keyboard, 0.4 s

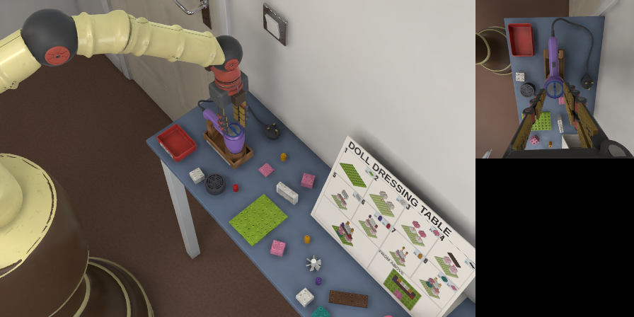R -87 1432 1013, 0 100 0, 76 0 65, 40. Base. Camera 2392, -4 85 53, 100 5 0

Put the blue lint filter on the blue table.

> f11 x22
